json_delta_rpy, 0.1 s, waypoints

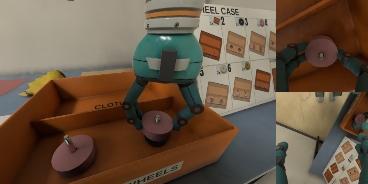R 293 -83 343, 0 0 -100, 0 100 0, 126, tips 0 -75 146, 12 74 147, -12 74 147. L 300 138 52, 1 0 -100, 56 -83 0, 50, tips 0 34 145, 12 -33 147, -12 -34 147. Base. Head 45 30. Camera 172 64 198, 61 61 -50, 71 -71 0

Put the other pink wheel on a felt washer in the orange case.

{"right": {"rotation": {"roll": 0.1, "pitch": -0.1, "yaw": 0.0}}, "left": {"position": {"x": 0.0, "y": 0.0, "z": -8.0}, "rotation": {"roll": -0.1, "pitch": 0.0, "yaw": 0.2}, "grip": 0.28, "thumb": {"thumb_x": 0.0, "thumb_y": -16.4, "thumb_z": -3.7}, "index": {"index_x": 0.0, "index_y": 12.4, "index_z": -2.9}, "middle": {"middle_x": 0.0, "middle_y": 13.6, "middle_z": -2.8}}, "base": {"forward": -0.4, "left": 0.1, "turn_left": 0.0}, "head": {"pan": 0.0, "tilt": -0.3}}
